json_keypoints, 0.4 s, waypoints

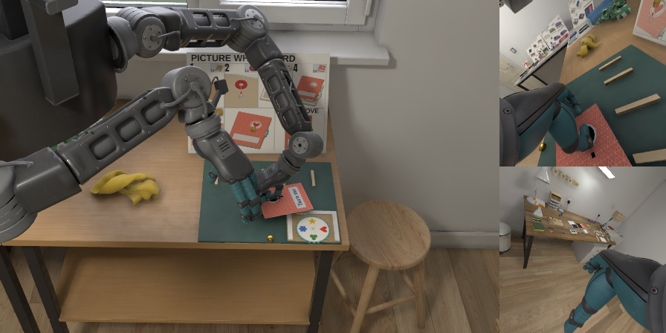R 521 92 433, 0 0 -100, 100 0 0, 96, tips 15 -12 123, 21 106 124, 4 106 125, -13 107 122. L 318 403 16, 5 -5 -100, 51 86 -2, 13, tips 18 -27 106, 18 -66 108, 6 -44 71, -10 -41 63. Base. Camera 1070 -441 1249, -50 52 -70, 70 71 3
{"right": {"points": [521.5, 91.9, 553.2, 463.5, 91.8, 433.2, 579.5, 91.9, 433.2], "thumb": [14.9, -12.0, 123.1], "index": [21.1, 105.6, 124.2], "middle": [3.9, 106.3, 125.3], "ring": [-12.6, 106.7, 121.6]}, "left": {"points": [312.4, 408.8, 135.4, 326.7, 416.7, 15.4, 310.3, 388.7, 16.1], "thumb": [17.7, -27.1, 106.3], "index": [17.7, -65.8, 107.9], "middle": [6.2, -43.5, 70.6], "ring": [-9.9, -41.1, 62.5]}, "base": [0.0, 0.0, 0.000]}

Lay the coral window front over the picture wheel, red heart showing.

{"right": {"points": [521.7, 92.0, 553.3, 463.7, 92.0, 433.3, 579.7, 92.1, 433.3]}, "left": {"points": [325.5, 412.1, 165.6, 336.1, 416.9, 45.7, 329.3, 398.1, 46.1], "thumb": [17.4, -29.0, 105.3], "index": [17.9, -61.8, 106.3], "middle": [6.2, -43.5, 70.8], "ring": [-9.9, -41.2, 62.5]}, "base": [0.1, 0.0, 0.000]}
